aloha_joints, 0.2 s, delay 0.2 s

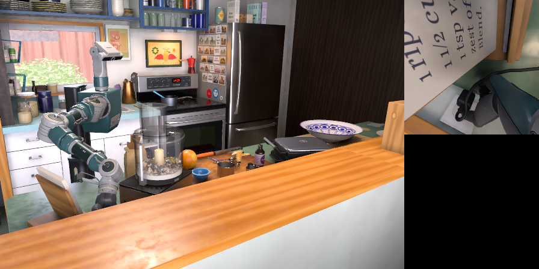R joints 64 93 -85 72 45 -55 -100, 351 -827 69, 19 -98 -8, -11 6 -99, 21, tips 17 22 124, 14 71 125, 6 45 63, -10 43 56, -22 42 50. Torso joints 714. Base. Camera 752 -1623 612, -10 96 -27, 99 10 1
[1.109, 1.617, -1.490, 1.261, 0.784, -0.966, -1.737, 0.22, 0.017, 0.022, 0.124, 0.014, 0.071, 0.125, 0.006, 0.045, 0.063, -0.010, 0.043, 0.056, -0.022, 0.042, 0.050, 0.714, 0.000, 0.000, 0.000]

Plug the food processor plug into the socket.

[1.108, 1.627, -1.491, 1.258, 0.795, -0.949, -1.760, 0.07, 0.018, 0.052, 0.115, 0.019, 0.039, 0.114, 0.006, 0.045, 0.063, -0.010, 0.043, 0.056, -0.022, 0.042, 0.051, 0.714, 0.000, 0.000, 0.000]
